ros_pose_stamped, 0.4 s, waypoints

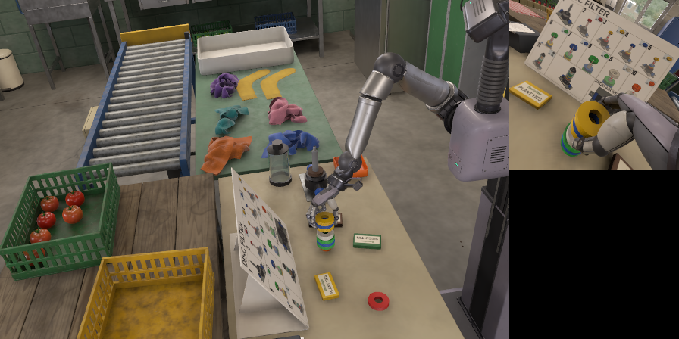R 528 45 98, 0 37 -93, 100 0 0, 48, tips 13 9 105, 20 70 105, 5 70 105, -8 36 47. Base. Camera 750 1170 1093, -2 -83 -56, -99 10 -10
pose: {position: {x: 0.5282, y: 0.0452, z: 0.0977}, orientation: {x: -0.693, y: -0.695, z: -0.135, w: 0.134}}
gripper: {position: 0.0481}
thumb: {thumb_x: 0.0134, thumb_y: 0.0091, thumb_z: 0.1045}
index: {index_x: 0.0202, index_y: 0.0696, index_z: 0.1052}
middle: {middle_x: 0.0051, middle_y: 0.0701, middle_z: 0.1054}
ring: {ring_x: -0.0085, ring_y: 0.0363, ring_z: 0.0467}
base: {forward: 0.0000, left: 0.0000, turn_left: 0.000}

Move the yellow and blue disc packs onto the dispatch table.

pose: {position: {x: 0.5279, y: 0.0475, z: 0.0798}, orientation: {x: -0.693, y: -0.695, z: -0.136, w: 0.134}}
gripper: {position: 0.0349}
thumb: {thumb_x: 0.0134, thumb_y: 0.0115, thumb_z: 0.1045}
index: {index_x: 0.0202, index_y: 0.0687, index_z: 0.1052}
middle: {middle_x: 0.0051, middle_y: 0.0691, middle_z: 0.1053}
ring: {ring_x: -0.0085, ring_y: 0.0363, ring_z: 0.0466}
base: {forward: 0.0001, left: -0.0001, turn_left: 0.000}
